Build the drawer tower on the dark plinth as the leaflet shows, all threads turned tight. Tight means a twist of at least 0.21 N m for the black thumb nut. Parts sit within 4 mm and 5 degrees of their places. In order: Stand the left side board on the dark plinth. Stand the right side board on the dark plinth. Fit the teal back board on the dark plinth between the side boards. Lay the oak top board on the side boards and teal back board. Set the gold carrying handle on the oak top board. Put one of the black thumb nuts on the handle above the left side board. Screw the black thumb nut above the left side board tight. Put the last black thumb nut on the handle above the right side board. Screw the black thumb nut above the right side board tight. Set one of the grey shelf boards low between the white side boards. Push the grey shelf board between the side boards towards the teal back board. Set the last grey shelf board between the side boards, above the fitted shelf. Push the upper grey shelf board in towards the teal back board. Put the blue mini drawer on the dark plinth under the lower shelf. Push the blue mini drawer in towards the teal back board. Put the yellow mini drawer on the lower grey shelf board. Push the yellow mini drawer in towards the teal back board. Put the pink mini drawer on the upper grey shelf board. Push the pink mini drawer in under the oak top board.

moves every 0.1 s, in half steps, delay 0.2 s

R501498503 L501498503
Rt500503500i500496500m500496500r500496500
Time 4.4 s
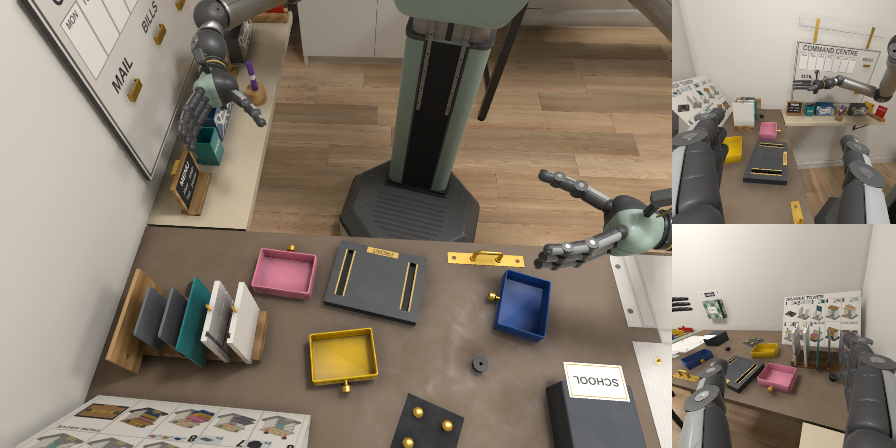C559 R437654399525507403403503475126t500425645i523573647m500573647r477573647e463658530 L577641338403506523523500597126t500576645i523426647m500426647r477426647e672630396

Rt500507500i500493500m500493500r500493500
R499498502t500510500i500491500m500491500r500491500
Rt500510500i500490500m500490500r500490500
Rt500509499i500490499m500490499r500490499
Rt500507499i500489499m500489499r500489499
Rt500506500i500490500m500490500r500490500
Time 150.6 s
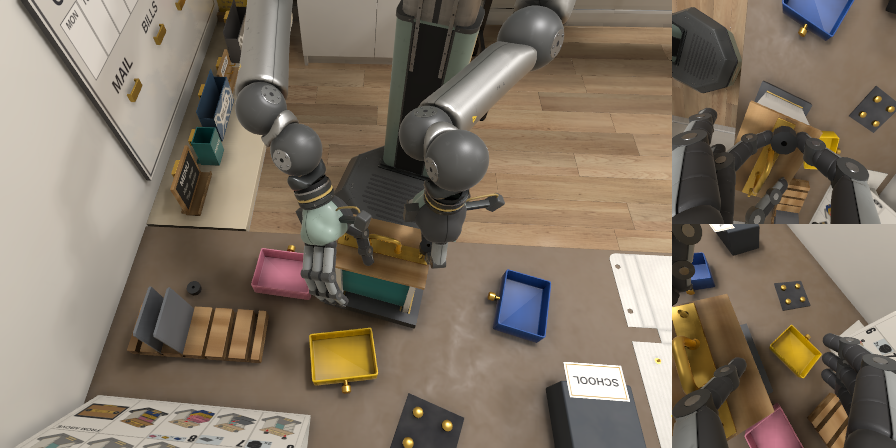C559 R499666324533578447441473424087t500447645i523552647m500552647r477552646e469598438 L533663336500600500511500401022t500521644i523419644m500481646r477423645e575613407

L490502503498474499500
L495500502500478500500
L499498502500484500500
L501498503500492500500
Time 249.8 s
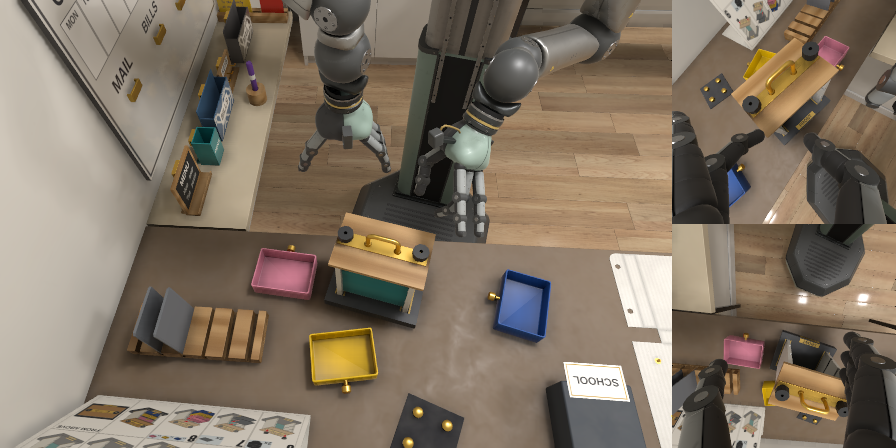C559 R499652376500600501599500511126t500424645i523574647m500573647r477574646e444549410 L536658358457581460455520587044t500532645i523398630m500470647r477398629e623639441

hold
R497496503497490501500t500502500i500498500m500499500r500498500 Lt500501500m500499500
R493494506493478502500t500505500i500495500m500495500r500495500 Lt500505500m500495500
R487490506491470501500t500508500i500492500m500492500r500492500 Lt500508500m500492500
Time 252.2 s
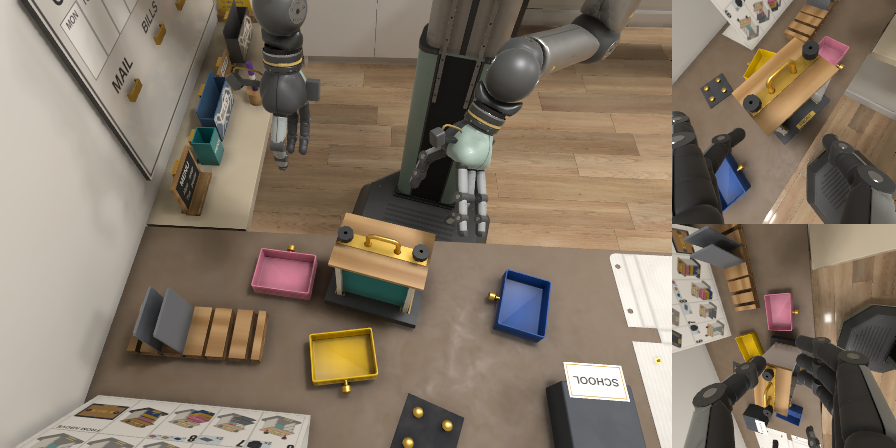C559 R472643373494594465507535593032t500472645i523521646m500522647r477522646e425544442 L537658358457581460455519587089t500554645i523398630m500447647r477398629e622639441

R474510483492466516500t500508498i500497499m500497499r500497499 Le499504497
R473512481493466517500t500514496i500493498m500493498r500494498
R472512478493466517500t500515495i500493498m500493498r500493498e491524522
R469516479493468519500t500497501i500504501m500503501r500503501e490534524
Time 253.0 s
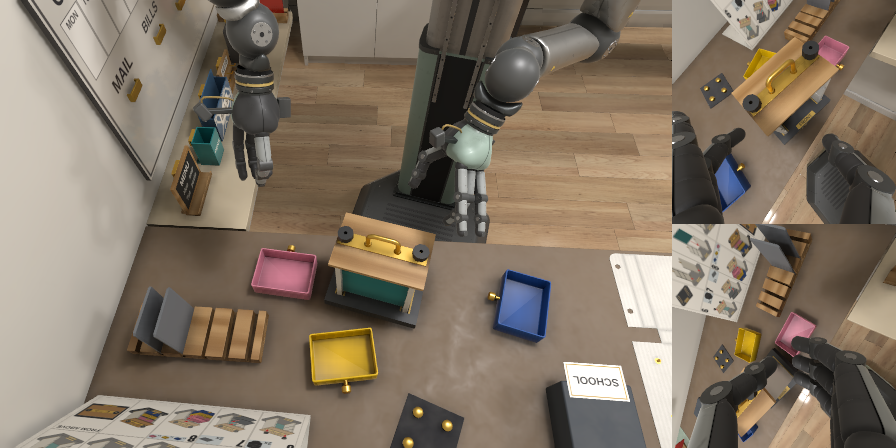C559 R458649363491587451453539579022t500480644i523520646m500519646r477520646e422551451 L536658358457581460455519587089t500554645i523398630m500447647r477398629e622639441

R459530467493468523500e497526503
R456534463493468523500e501530498
R453536462493468523500
R452538459493470523500
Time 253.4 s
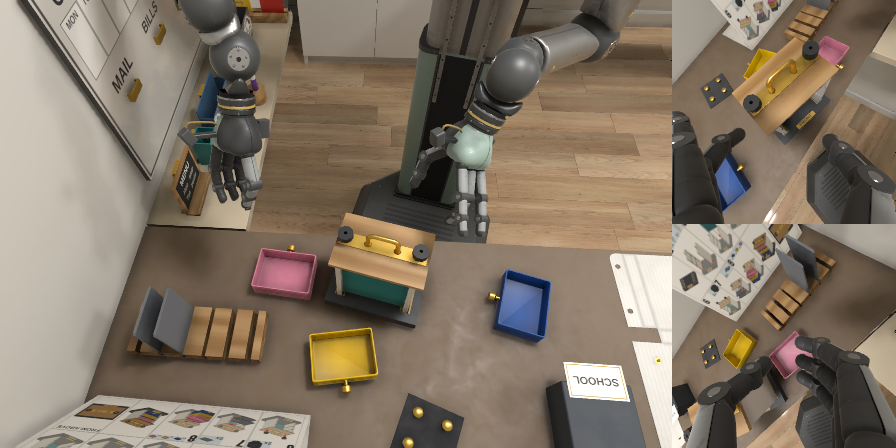C559 R449656356490583445430533563026t500477645i523521646m500521647r477521646e422556451 L537658358457581460455519587089t500554645i523398630m500447647r477398629e622639441

R450542457493470523500
R446546453492470525500
R446548453492470525500
R446550453494472526500
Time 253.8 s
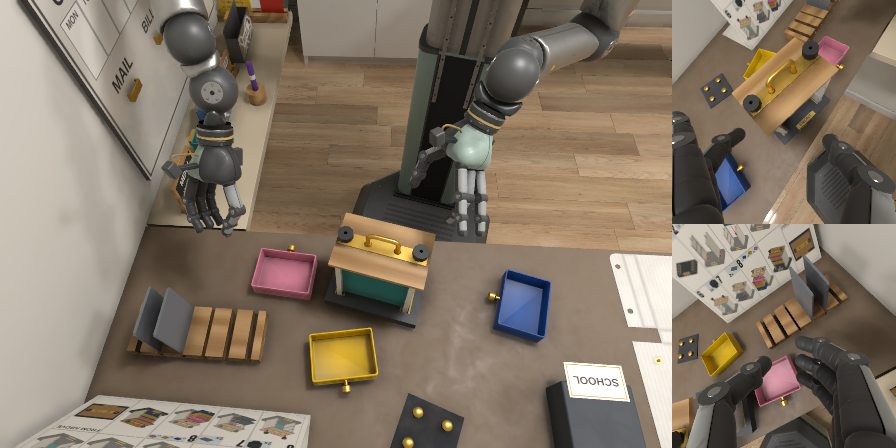C559 R437665346489578439412522543026t500477645i523521646m500521647r477521646e424561445 L537658358457581460455519587089t500554645i523398630m500447647r477398629e622639441

R446548453494474526500
R453544456493476523500
R465538463495480519500
R479528472496484516500
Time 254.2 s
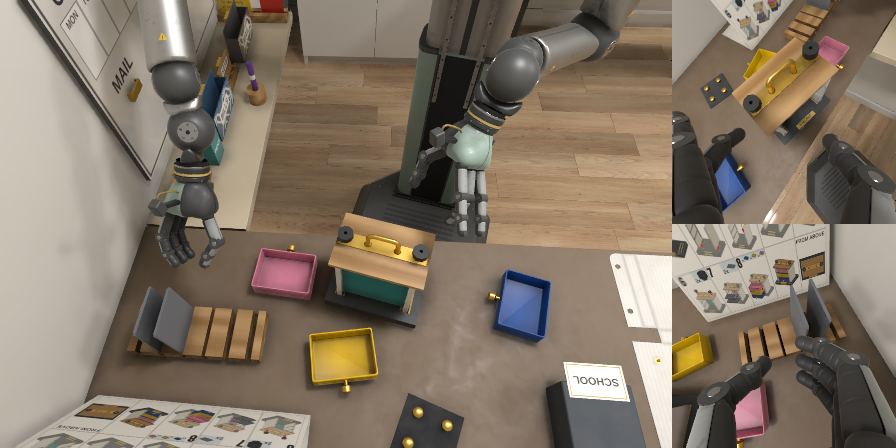C559 R424676335488573433403506523026t500477645i523521646m500521647r477521646e429569435 L537658358457581460455519587089t500554645i523398630m500447647r477398629e622639441

R488518480497488512500
R495508491499494508500
hold
hold
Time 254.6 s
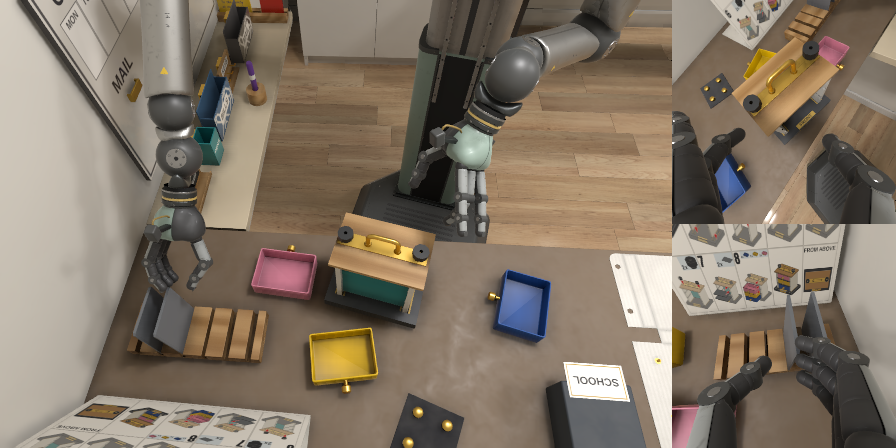C559 R420683329489571430401496512026t500477645i523521646m500521647r477521646e433574430 L537658358457581460455519587089t500554645i523398630m500447647r477398629e622639441

R504496501
hold
hold
hold
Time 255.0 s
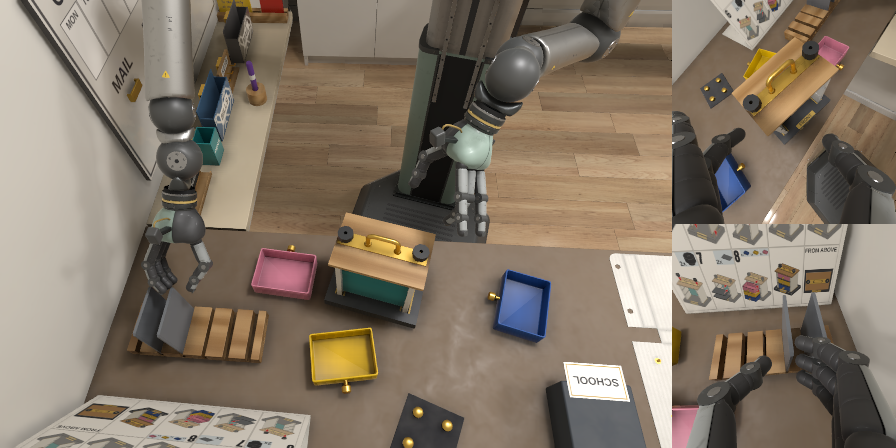C559 R419683329488570430401495512026t500477645i523521646m500521647r477521646e433574430 L537658358457581460455519587089t500554645i523398630m500447647r477398629e622639441

hold
hold
hold
hold
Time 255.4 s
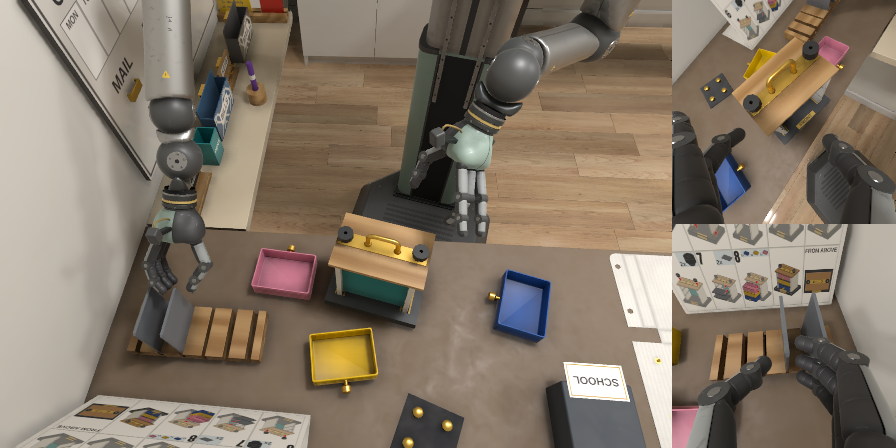C559 R420683329488571430401495512026t500477645i523521646m500521647r477521646e433574429 L537658358457581460455519587089t500554645i523398630m500447647r477398629e622639441

hold
R501512492498500499500t500503500i500497500m500497500r500498500
R498526482t500505500i500496500m500495500r500496500
R497532475498500499500t500505500i500495500m500495500
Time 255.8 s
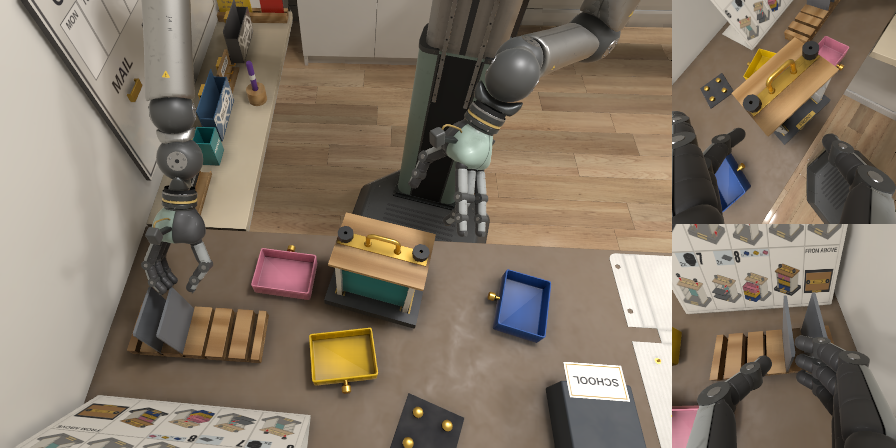C559 R419683329488570430401495512026t500477645i523521646m500521647r477521646e434575429 L537658358457581460455519587089t500554645i523398630m500447647r477398629e622639441

R494528472t500505500i500495500m500495500r500496500
R494524476t500505500i500495500m500495500r500496500
R498514484t500505500i500495500m500495500r500496500
R500506494t500505500i500495500m500495500r500496500
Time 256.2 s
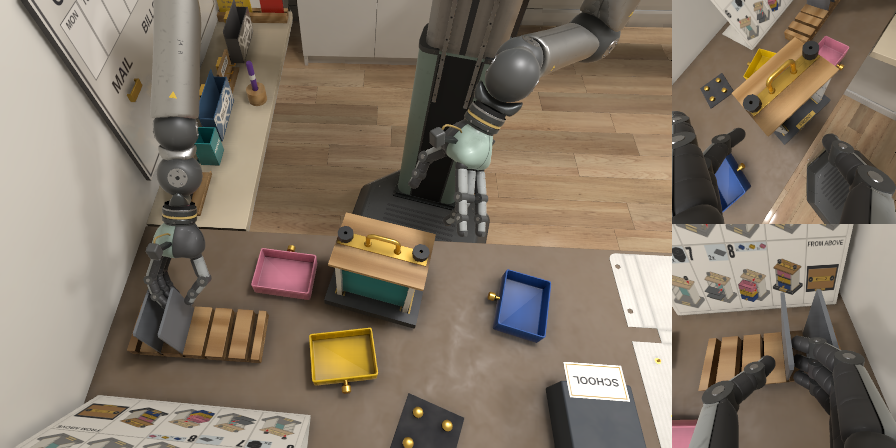C559 R418690323489570429401496512015t500482645i523516646m500515647r477517646e441584423 L537658358457581460455519587089t500554645i523398630m500447647r477398629e622639441

Rt500505500i500495500m500495500r500496500
Rt500505500i500495500m500495500r500496500
Rt500505500i500495500m500495500r500496500
Rt500501500i500495500m500499500r500496500
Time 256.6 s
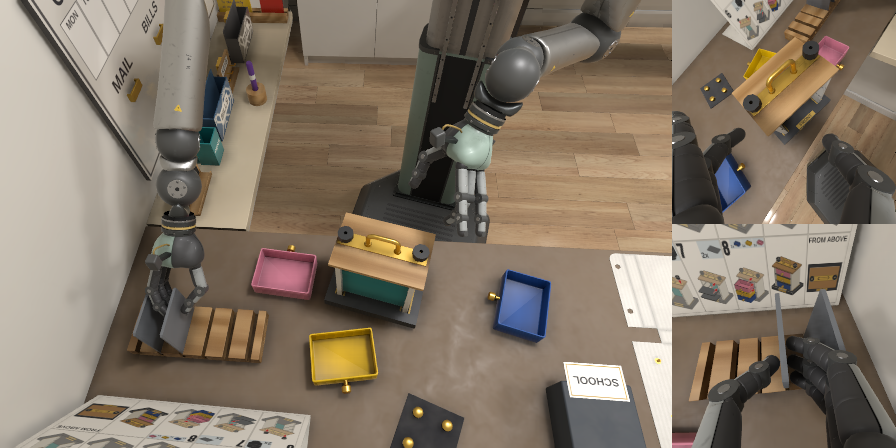C559 R417692321489570429401496512004t500487645i523510647m500510647r477512646e443585422 L537658358457581460455519587089t500554645i523398630m500447647r477398629e622639441

Ri500499500r500496501
Rt500500499r500498500
Rt500511495i500495497m500493497r500497498
Rt500520490i500490495m500489495r500492495
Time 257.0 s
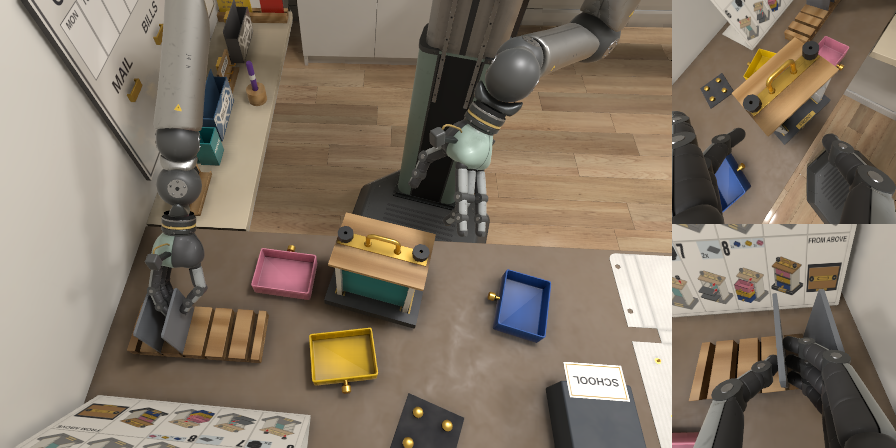C559 R417692321488570429401496512003t500488646i523508647m500509647r477509647e443585422 L537658358457581460455519587089t500554645i523398630m500447647r477398629e622639441

Rt500526486i500486494m500485494r500488494
Rm500486494
hold
Rt500523487
hold
R503486503
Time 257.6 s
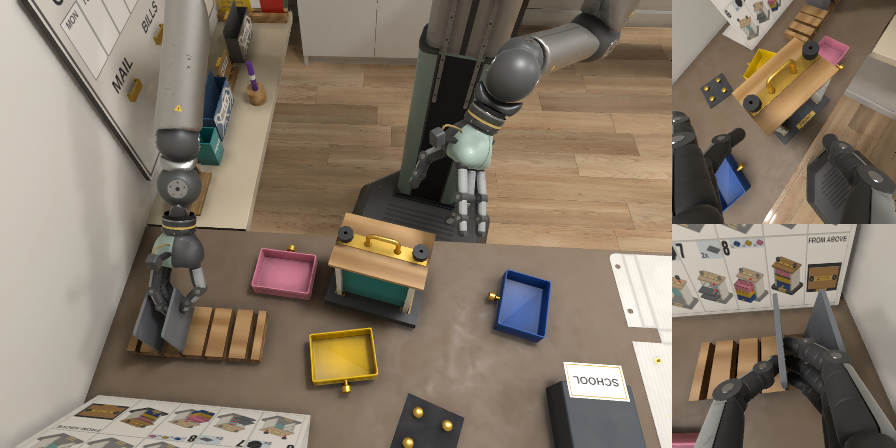C559 R417692321488570429401496512000t500490644i523506646m500507647r477508646e443585422 L537658358457581460455519587089t500554645i523398630m500447647r477398629e622639441

R503466503
R504454501497502497500
R505460504495502491500
R512466513491504484500
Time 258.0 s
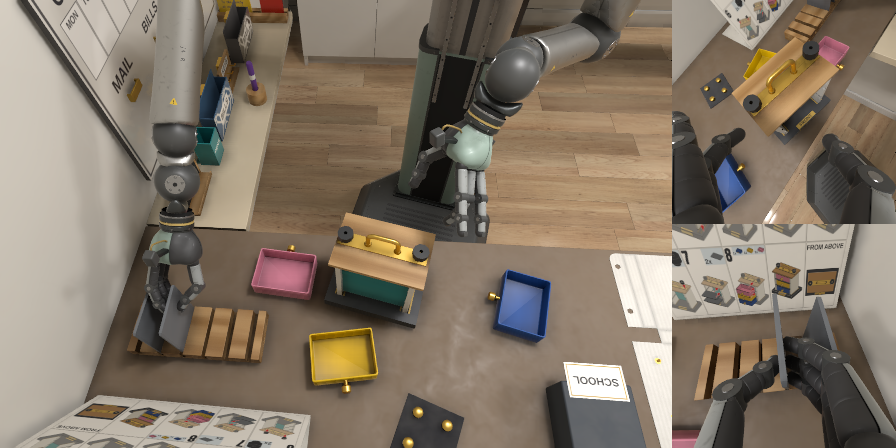C559 R418686321488569429401497513000t500490644i523506647m500507647r477508646e439580424 L537658358457581460455519587089t500554645i523398630m500447647r477398629e622639441

R525464525486506475500
R538456539482508469500
R549450556482508469500e459472566
R559444564484506470500e461470571
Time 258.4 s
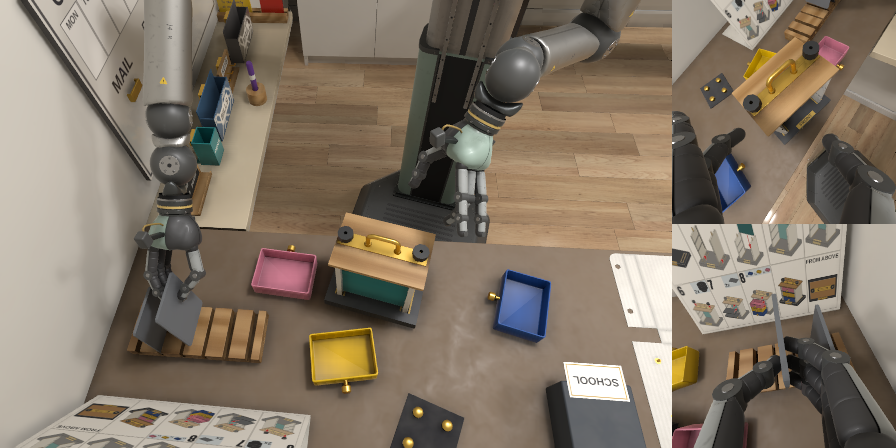C559 R422679326496564423403515517000t500491644i523506647m500507647r477508646e432576433 L537658358457581460455519587089t500554645i523398630m500447647r477398629e622639441

R563444568486506471500
R565446571488504471500
R568450572489502472500
R568452572489502472500
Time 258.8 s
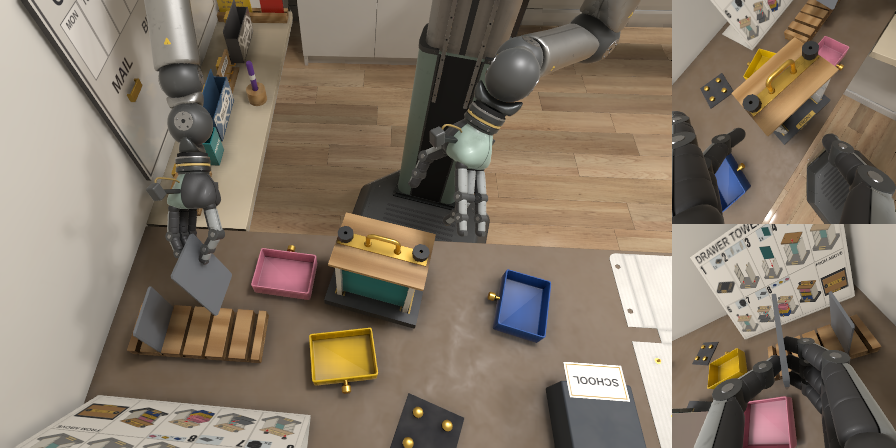C559 R435666341505555416409538519000t500491644i523506647m500507647r477508646e424570451 L537658358457581460455519587089t500554645i523398630m500447647r477398629e622639441

R570456573489502474500
R574462574489502474500
R575466571489502472500
R578472569491500473500
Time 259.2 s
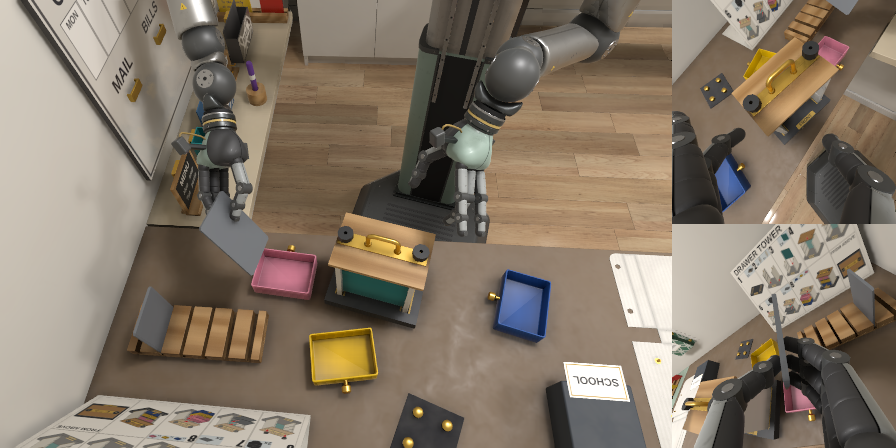C559 R451657356514546412419556517000t500491644i523506647m500507647r477508646e421567467 L537658358457581460455519587089t500554645i523398630m500447647r477398629e622639441

R580476570491500473500
R582484569492500471500
R588494567492498471500e508528518
R589506563490498470500
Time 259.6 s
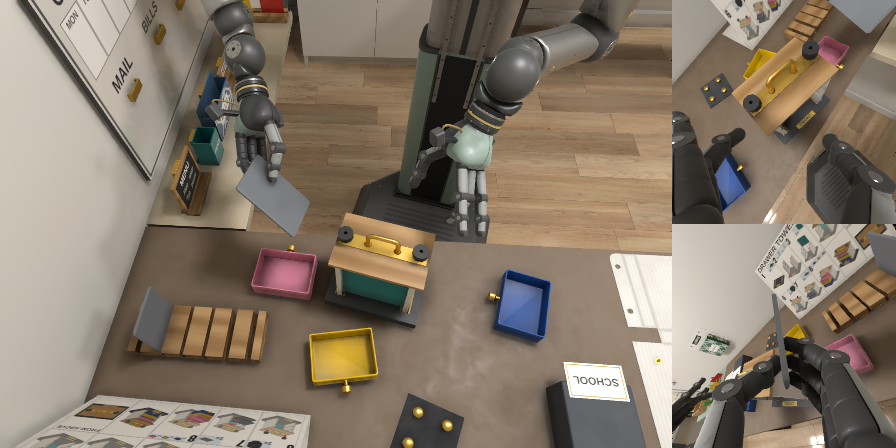C559 R468652372522537410433573514000t500491644i523506647m500507647r477508646e422568476 L537658358457581460455519587089t500554645i523398630m500447647r477398629e622639441

R589518557491498468500t500523488m500485493
R590532549493498469500
R590546540495496470500
R587558530495496470500
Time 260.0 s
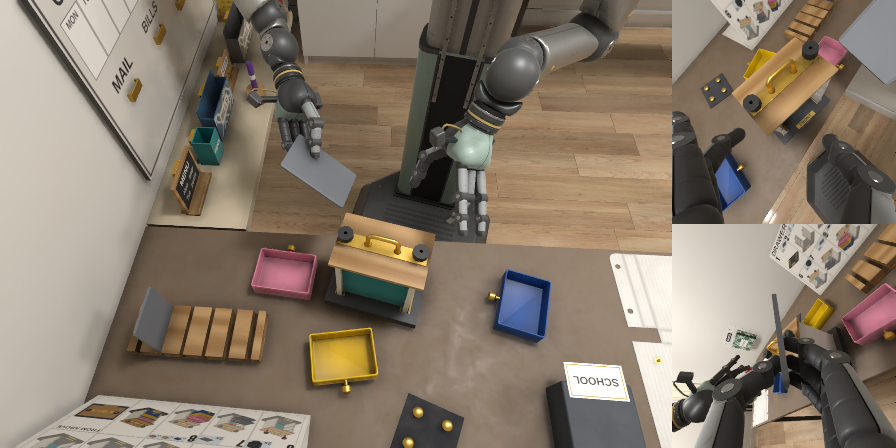C559 R484654383529527408449586509000t500491644i523506647m500507647r477508646e423576475 L537658358457581460455519587089t500554645i523398630m500447647r477398629e622639441

R581570519495496470500
R574580508496494473500
R565584498497494475500
R558590489497496475500e579594469
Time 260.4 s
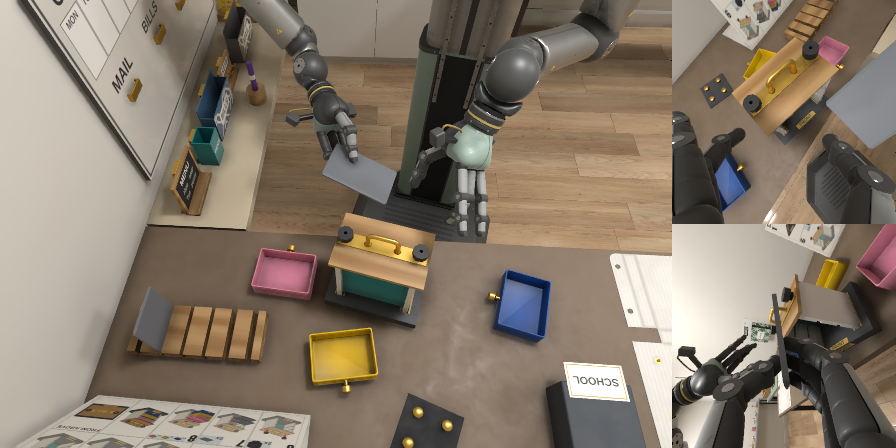C559 R504670388538515409472596504000t500491645i523506647m500507647r477508646e435601465 L537658358457581460455519587089t500554645i523398630m500447647r477398629e622639441

R549592479498496478500
R541586473499496480500
R528576472498496482500
R519560473500496485500
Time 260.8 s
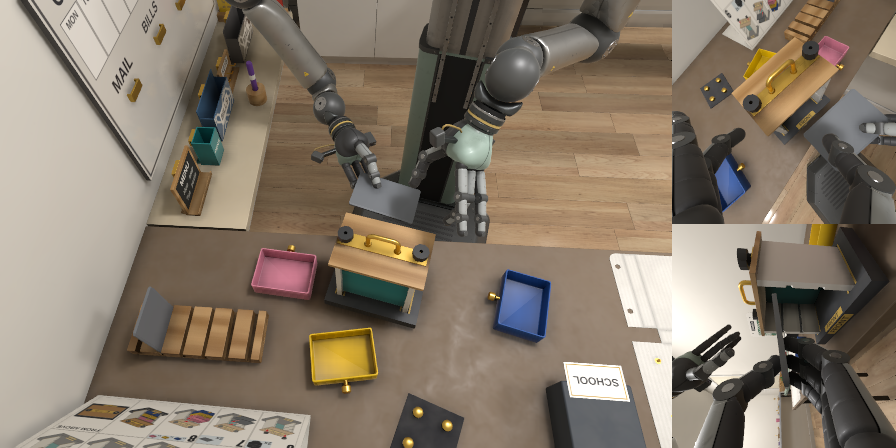C559 R514688385543506410488599501000t500491645i523506647m500507647r477508646e449616461 L537658358457581460455519587089t500554645i523398630m500447647r477398629e622639441

R510542476501496487500
R503526482499498491500
hold
hold
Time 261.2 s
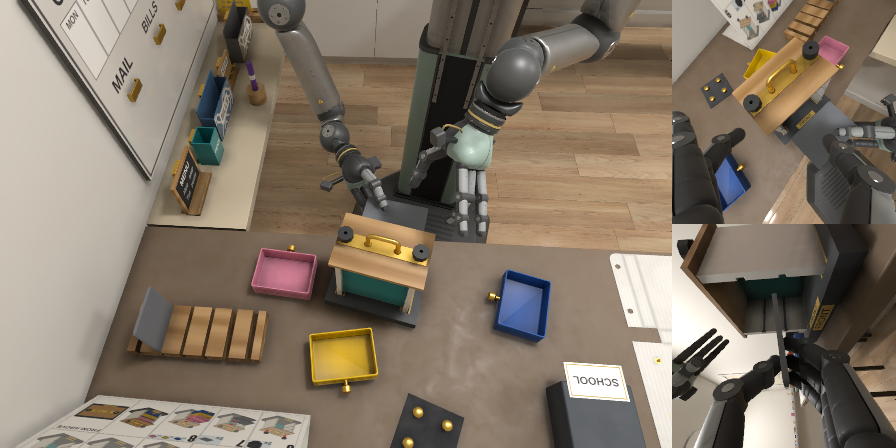C559 R518700379546500411501600500000t500491645i523506647m500507647r477508646e469630460 L537658358457581460455519587089t500554645i523398630m500447647r477398629e622639441

R499498502502500501500
hold
R502498501
hold
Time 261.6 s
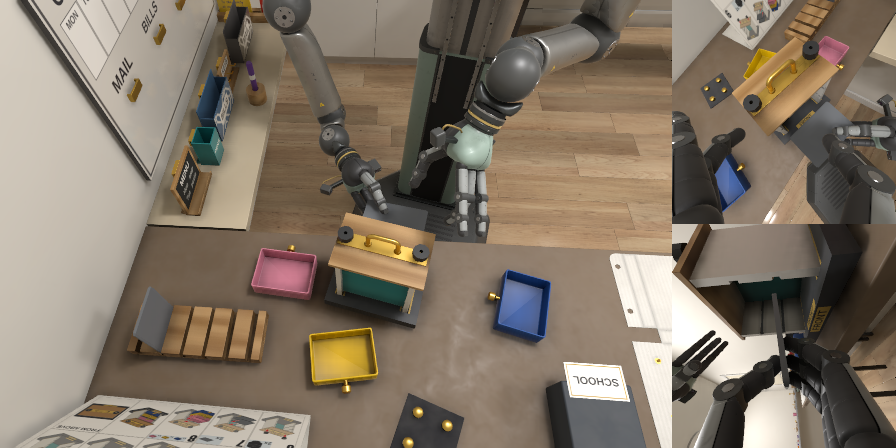C559 R518701379546500411501600501000t500491645i523506647m500507647r477508646e469630460 L537658358457581460455519587089t500554645i523398630m500447647r477398629e622639441

hold
hold
R501498498502500501500
R498498495504502501500t500522488i500486493r500487494
R498498493506502500500
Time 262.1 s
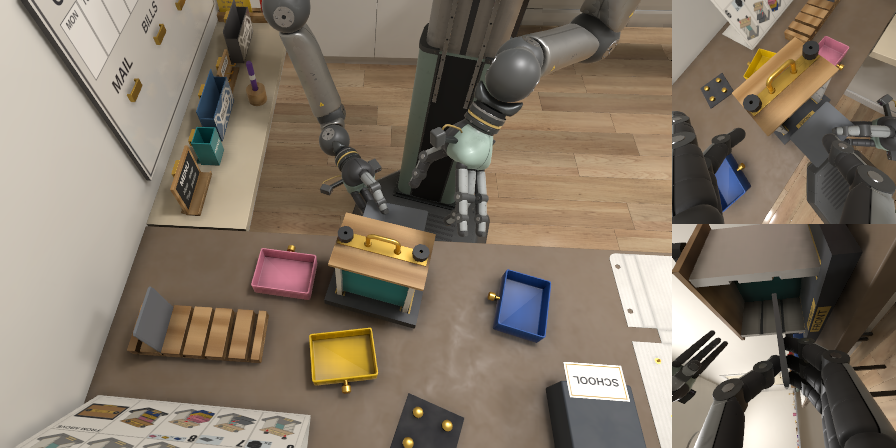C559 R518700378546501411501600501000t500491645i523506647m500507647r477508646e468630460 L537658358457581460455519587089t500554645i523398630m500447647r477398629e622639441

R498498495508500501500
R498496495508500501500
R498498493506502500500
R499498491504502501500
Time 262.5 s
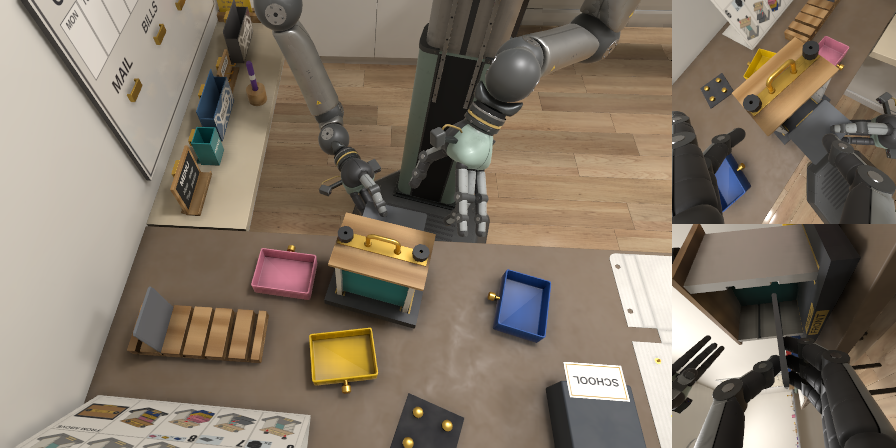C559 R517700377545506411500600507000t500491645i523506647m500507647r477508646e464627458 L537658358457581460455519587089t500554645i523398630m500447647r477398629e622639441

R499498487
R498498484502500501500
R497498486
R497498492
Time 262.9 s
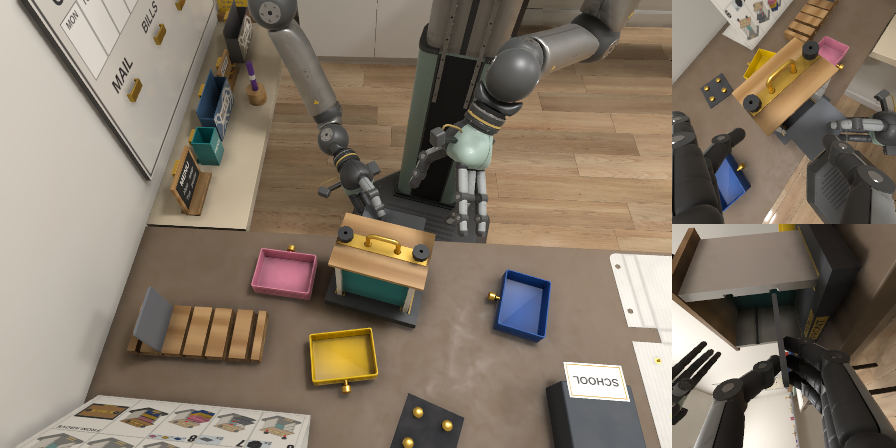C559 R516700374545508411500600509000t500491645i523506647m500507647r477508646e463626457 L537658358457581460455519587089t500554645i523398630m500447647r477398629e622639441

hold
hold
hold
R499498487
R496498473
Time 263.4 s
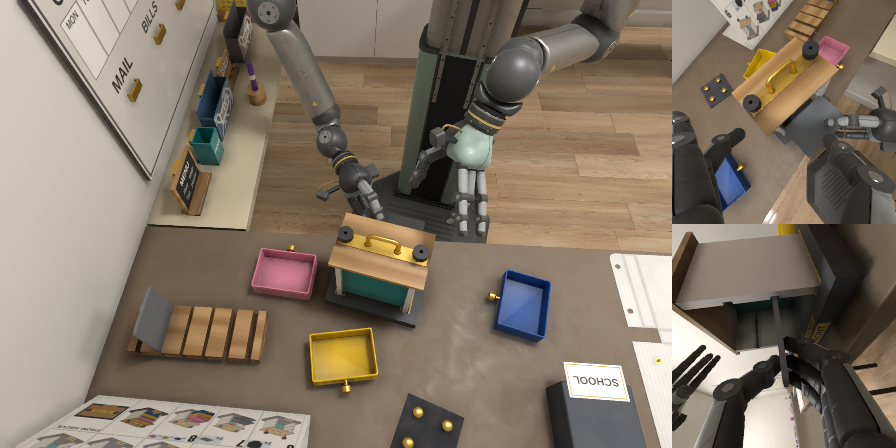C559 R515700372545508411500600509000t500491645i523506647m500507647r477508646e462626456 L537658358457581460455519587089t500554645i523398630m500447647r477398629e622639441

R494498467
R494500472
R496500483
hold
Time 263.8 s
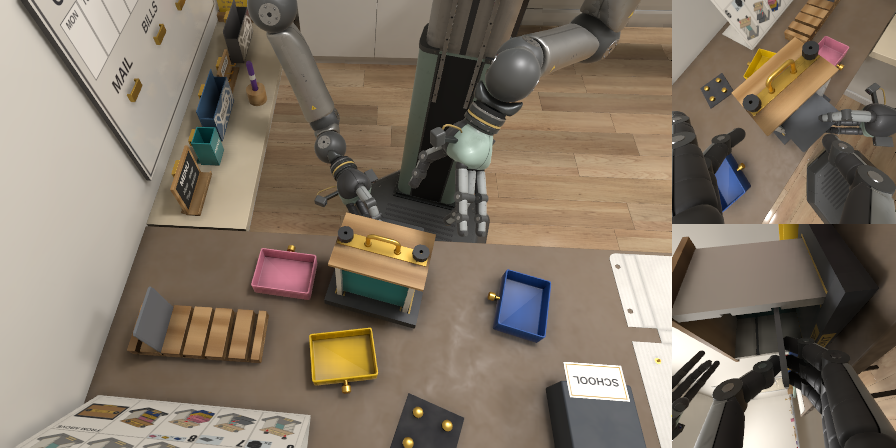C559 R514700367545508411500600509000t500491645i523506647m500507647r477508646e464626453 L537658358457581460455519587089t500554645i523398630m500447647r477398629e622639441

hold
hold
R502498501t500511495i500493497m500492496r500493497
Rt500500499i500499500m500499500r500499500
R501498498t500499500i500501500m500501500r500501500
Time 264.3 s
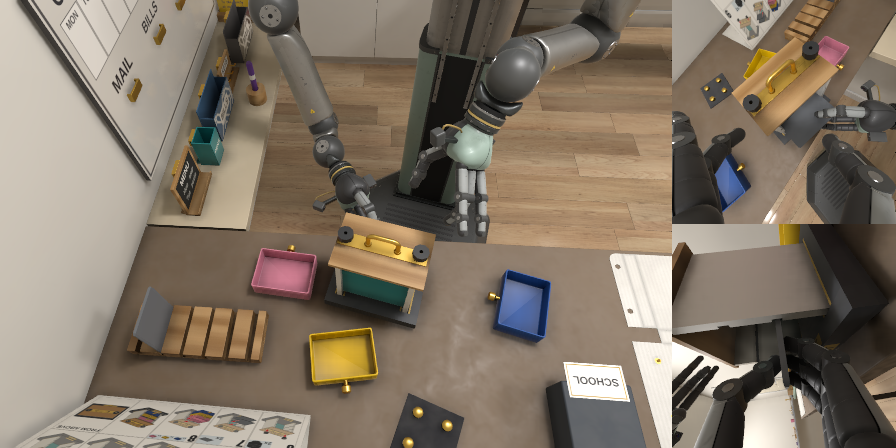C559 R514700365545508411500600509000t500490645i523506647m500507647r477508646e464626453 L537658358457581460455519587089t500554645i523398630m500447647r477398629e622639441

hold
Rt500500499i500501500m500501500r500501500
R501498503i500501500m500501500r500501500
R502498518t500496500i500505500m500505500r500505500
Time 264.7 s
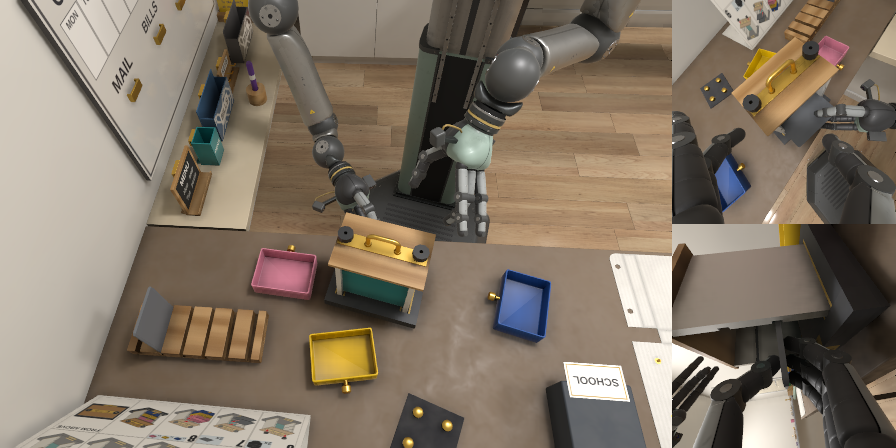C559 R513700365545508411500600509003t500488645i523508647m500509647r477510646e464626453 L537658358457581460455519587089t500554645i523398630m500447647r477398629e622639441

R502498537t500493500i500508499m500507499r500506500
R502498555t500495500i500506499e491498518
R502498561m500503500
R501498556i500501500
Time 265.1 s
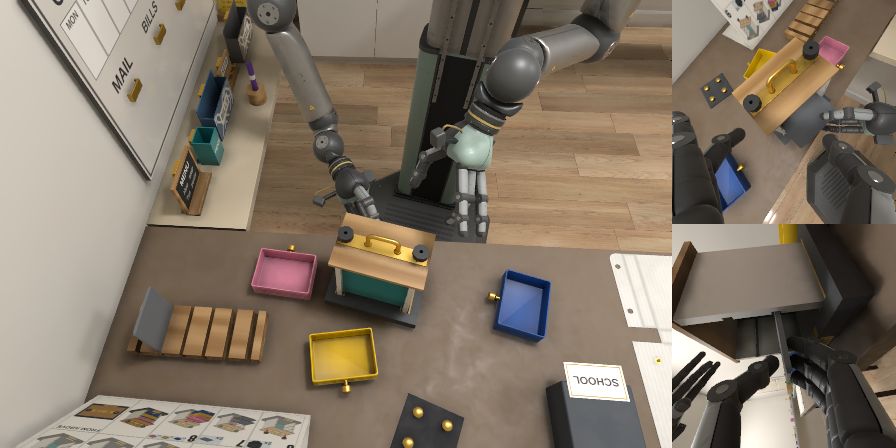C559 R514700372544509411500600509013t500483645i523514646m500515646r477515647e462625456 L537658358457581460455519587089t500554645i523398630m500447647r477398629e622639441

R505498543r500499500
R519494518504500501500r500499500
R530488495509500504500
R536486484513500505500
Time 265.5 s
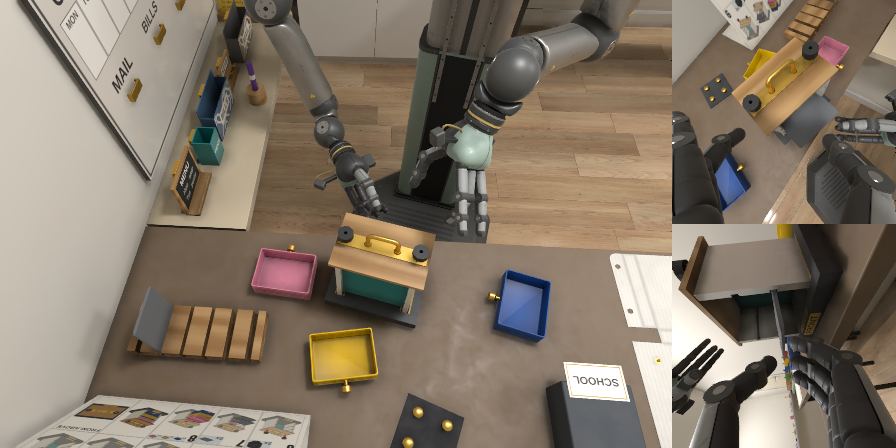C559 R515700380544510411499599511015t500483644i523515646m500516647r477516647e460624459 L537658358457581460455519587089t500554645i523398630m500447647r477398629e622639441

R540486486514500508500
R540484486514498508500
R538484485514498508500
R530486478512500507500
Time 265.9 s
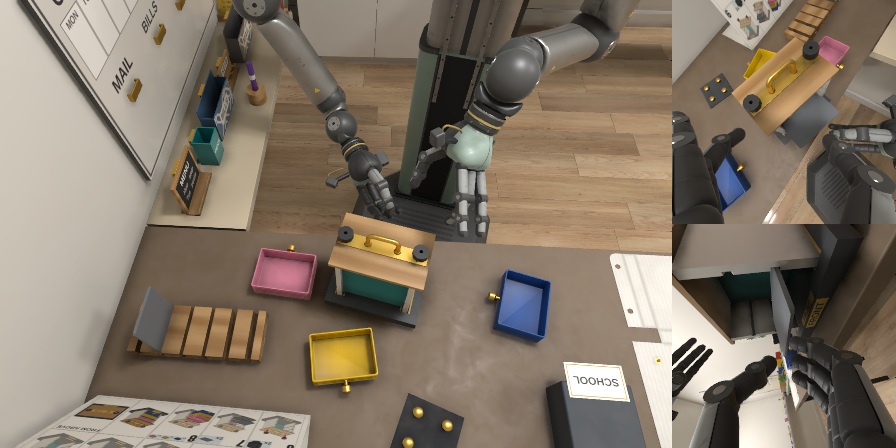C559 R523697377544521413495598521015t500483644i523515646m500516647r477515647e454620455 L537658358457581460455519587089t500554645i523398630m500447647r477398629e622639441

R521490469509500506500
R503494454506500502500
R489496442
R485498445i500502501
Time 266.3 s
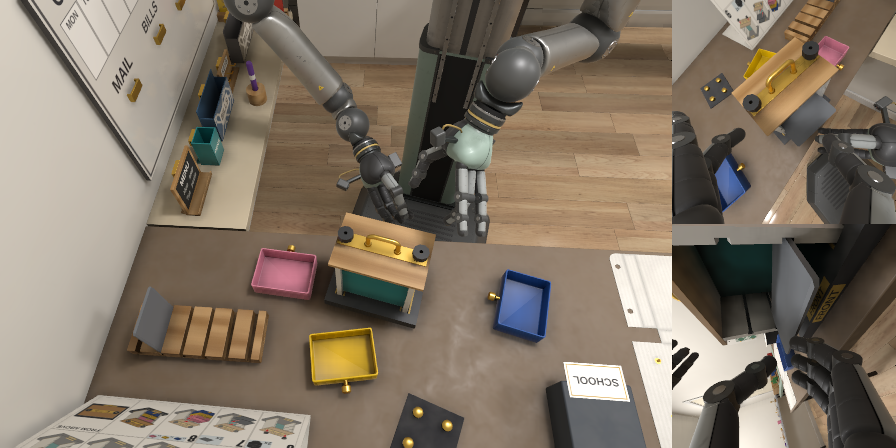C559 R527695370543529414491596528015t500483644i523514646m500516647r477515647e453617450 L537658358457581460455519587089t500554645i523398630m500447647r477398629e622639441

R489500457e504494474
R492500471i500503502
R496498483
R498498493i500501500
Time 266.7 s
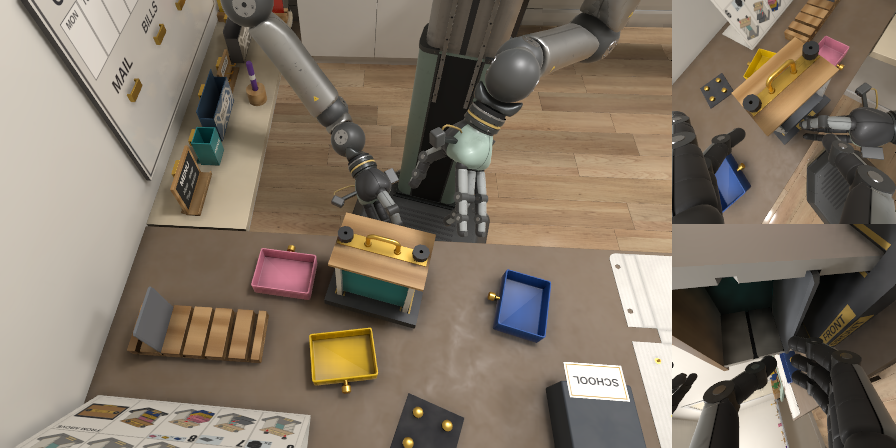C559 R524696360543529414491596528015t500483644i523515646m500516647r477515647e454616445 L537658358457581460455519587089t500554645i523398630m500447647r477398629e622639441

hold
Ri500499499
hold
Ri500498500
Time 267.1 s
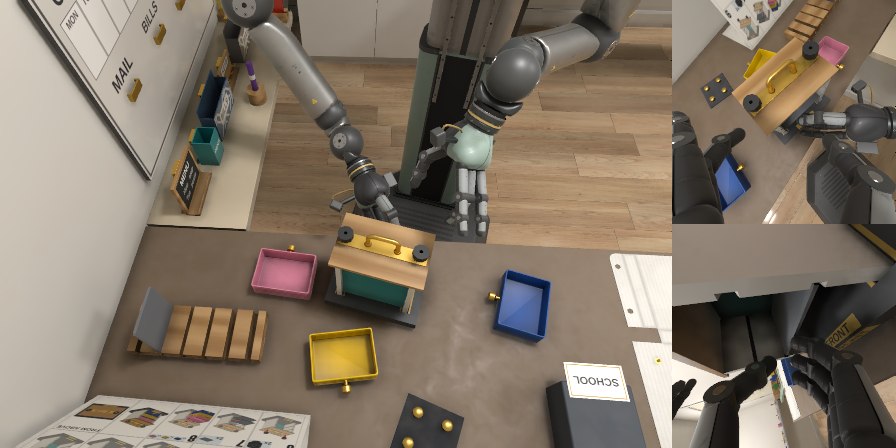C559 R524695359543529414491596528015t500483644i523516647m500516647r477515647e454616444 L537658358457581460455519587089t500554645i523398630m500447647r477398629e622639441

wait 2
R503498499
R501498496
R500498496
R502498501
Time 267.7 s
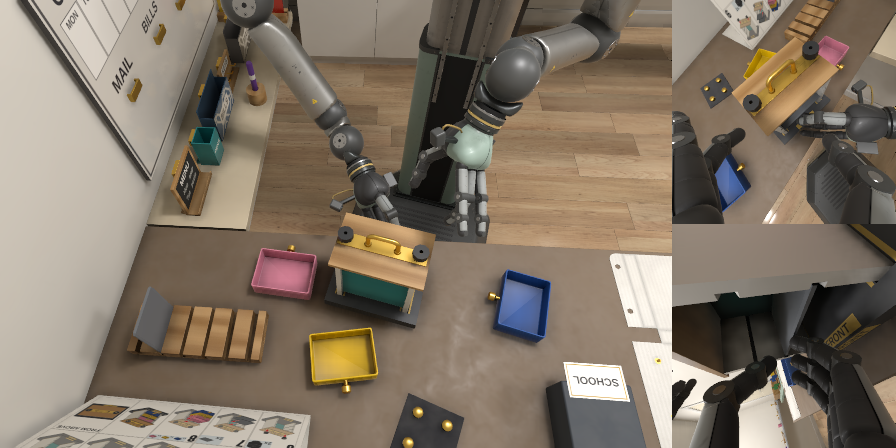C559 R524696359543529414491596528015t500483644i523516647m500516647r477515647e454616444 L537658358457581460455519587089t500554645i523398630m500447647r477398629e622639441

hold
hold
Ri500499499
hold
hold
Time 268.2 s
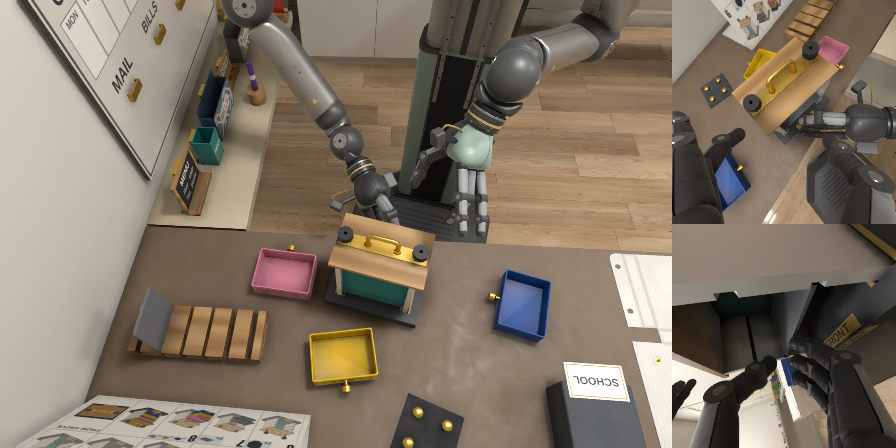C559 R524696359543529414491596528015t500483644i523516646m500516647r477515647e454616444 L537658358457581460455519587089t500554645i523398630m500447647r477398629e622639441

R507496516t500499501i500501500m500501500r500502500
R510496530t500495501i500504500m500505500r500505500
R512500539t500494500i500506500m500506500r500506500
R510498540499500502500i500505500
R491486533498500510500
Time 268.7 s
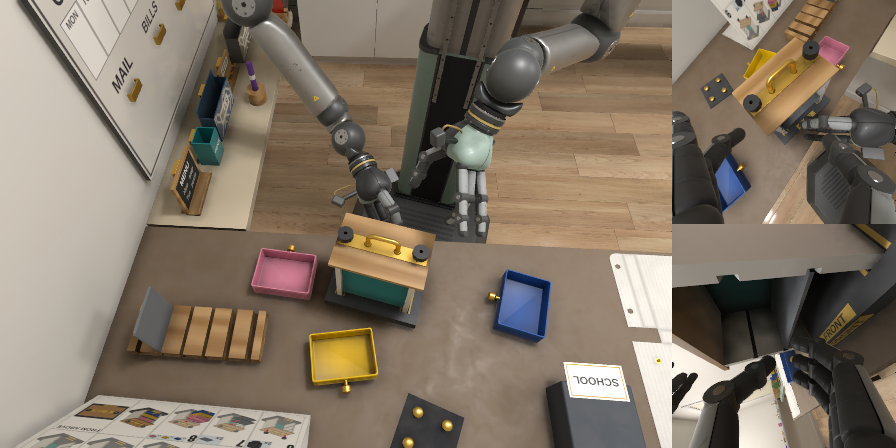C559 R525695364543529414491596528022t500479645i523519646m500519647r477519647e453616447 L537658358457581460455519587089t500554645i523398630m500447647r477398629e622639441

R467474524498500521500t500499500
R443460518499500525500
R428448519498498527500
R419442515500498528500
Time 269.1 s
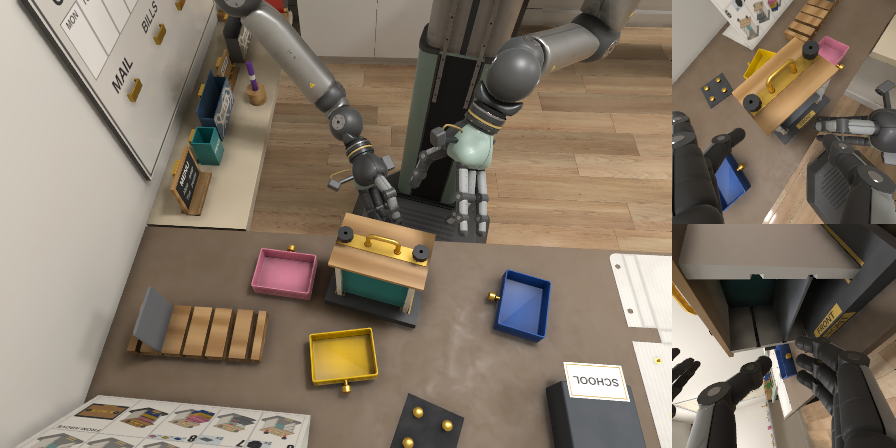C559 R518690369539533414479594527027t500477645i523522646m500522647r477521647e445610450 L537658358457581460455519587089t500554645i523398630m500447647r477398629e622639441

R416438510500498528500e439422523
R419438504499498530500e445420526
R417440497499498530500e453422531
R416442490500496532500
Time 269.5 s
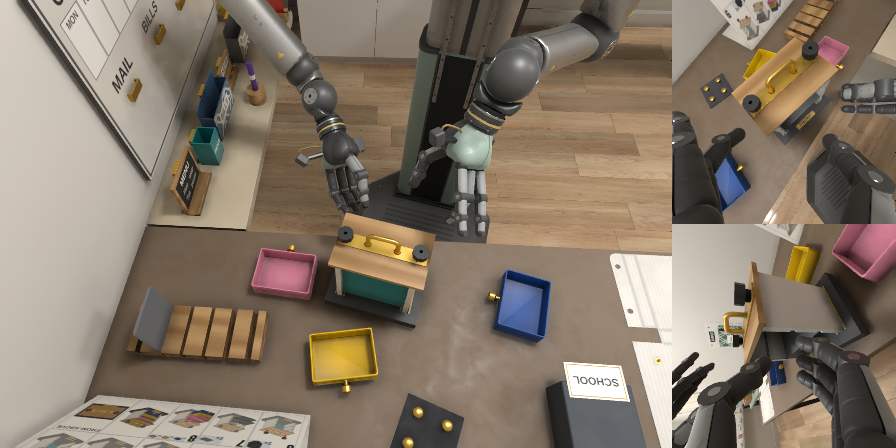C559 R500677372532541414459587526027t500477645i523522646m500522647r477521647e432593456 L536658358457581460455519587089t500554645i523398630m500447647r477398629e622639441

R415444486502496533500
R414452479502496533500
R413456470502494533500
R414464462504494534500
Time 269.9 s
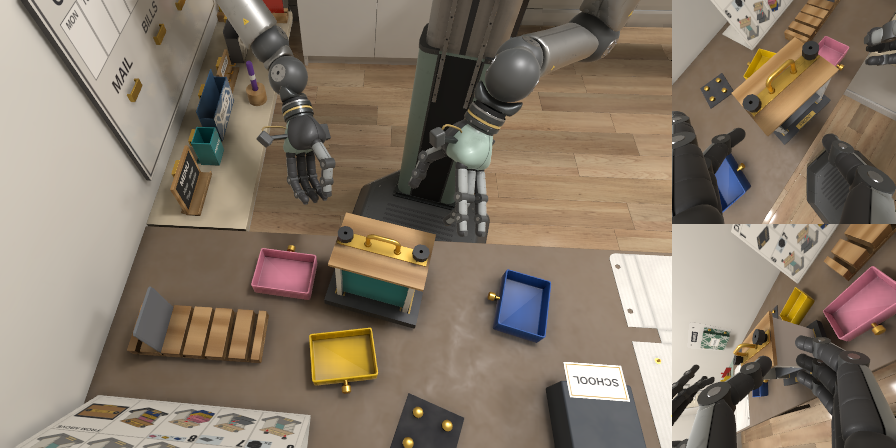C559 R480666368523548415438574525027t500477645i523522646m500522647r477521647e424577464 L537658358457581460455519587089t500554645i523398630m500447647r477398629e622639441

R412474457505494536500
R411484454505494536500
R411492452506494533500
R414504451507492531500e498484471
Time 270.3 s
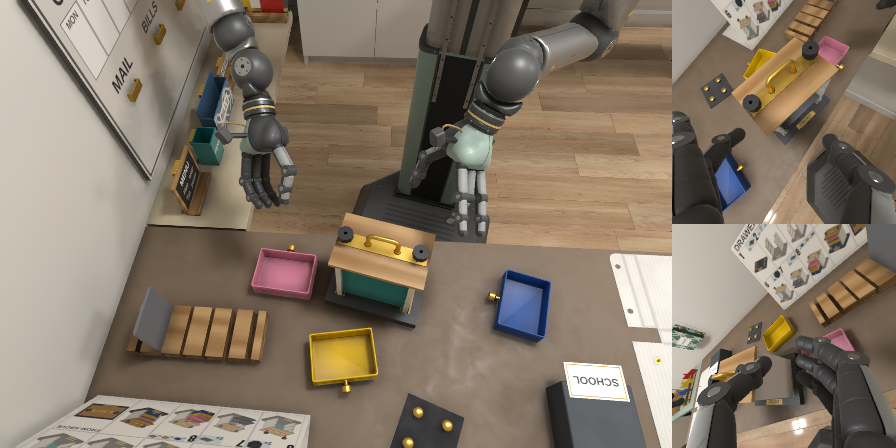C559 R460660359513556418419554524027t500477645i523522646m500522647r477521647e422569467 L537658358457581460455519587089t500554645i523398630m500447647r477398629e622639442

R414512451507492531500e502490458
R413520453507492531500
R417526454508492529500
R418532457509494527500
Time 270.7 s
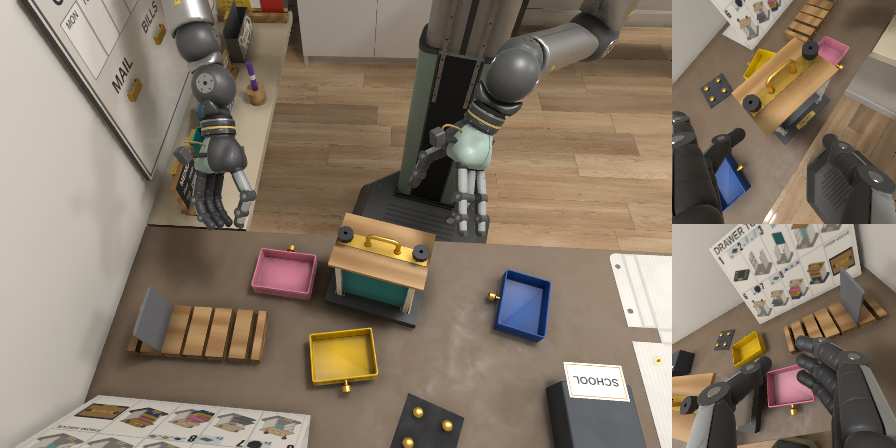C559 R440663348504562422408532521027t500477645i523522646m500522647r477521647e422567459 L537658358457581460455519587089t500554645i523398630m500447647r477398629e622639442

R417538459509494525500
R420542462508492524500
R426544464508494523500
R435542468507494520500
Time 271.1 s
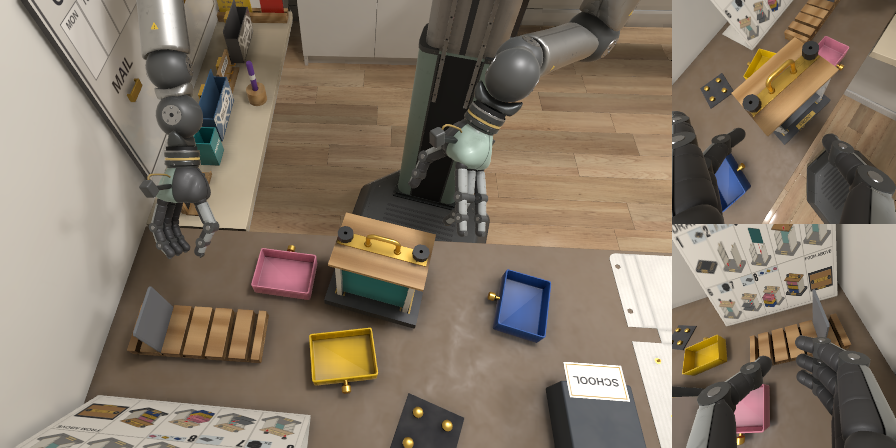C559 R421672339496567426402513516027t500477645i523522646m500522647r477521647e425570447 L537658358457581460455519587089t500554645i523398630m500447647r477398629e622639442

R449536471506494517500
R464532477507496516500
R479522483506496513500
R490512492
